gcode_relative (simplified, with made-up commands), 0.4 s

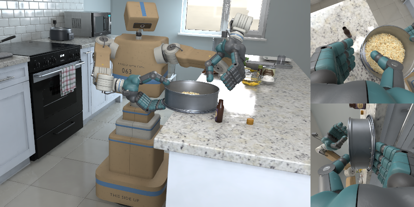R 633 325 955, -14 99 -9, 1 -9 -100, 74, tips 0 -51 180, 43 48 184, 14 48 184, -14 48 184, -43 48 184. L 644 564 1049, 53 -22 -82, -38 -93 0, 52, tips 0 40 180, 43 -37 184, 14 -37 184, -14 -37 184, -43 -37 184. Camera 1873 639 1324, -92 -26 -31, -28 96 4

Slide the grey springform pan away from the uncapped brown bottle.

T1 G91 G1 X0.0 Y0.0 Z0.0 A0.0 B0.0 C0.0 S58.5
T2 G91 G1 X0.7 Y-0.6 Z-3.7 A0.0 B0.0 C0.0 S46.1
T2 M100 (thumb) 0.0 -4.9 0.1
T2 M100 (index) 0.0 5.0 0.1
T2 M100 (middle) 0.0 5.0 0.1
T2 M100 (ring) 0.0 6.0 0.1
T2 M100 (little) 0.0 5.0 0.1
